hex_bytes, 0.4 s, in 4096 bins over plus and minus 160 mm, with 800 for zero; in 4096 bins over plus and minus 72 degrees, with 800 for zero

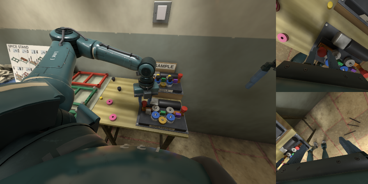R 458 216 226, 0 100 0, 81 0 -58, 110. L 35 382 316, 0 100 0, 99 0 14, 36. Base. Camera 479, 0 69 72, 100 0 0

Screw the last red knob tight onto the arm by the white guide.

8008008008008008000007FF8008097FE804B97CD0800800800
